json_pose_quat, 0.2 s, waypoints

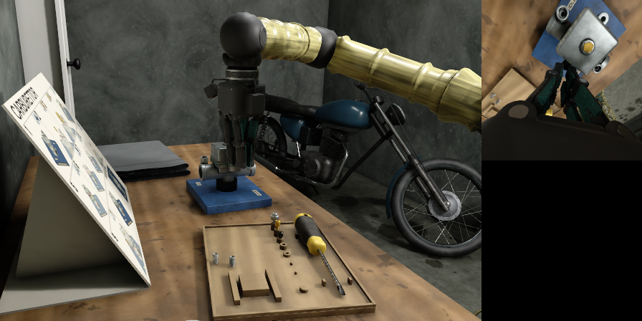R 681 -166 928, 1 1 -100, -81 -59 -1, 8. Camera 746 655 1164, -8 -96 -28, -100 8 1
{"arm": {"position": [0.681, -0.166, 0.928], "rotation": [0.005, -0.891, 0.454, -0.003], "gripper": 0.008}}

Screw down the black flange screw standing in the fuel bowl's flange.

{"arm": {"position": [0.688, -0.162, 0.928], "rotation": [0.004, -0.787, 0.617, -0.001], "gripper": 0.000}}
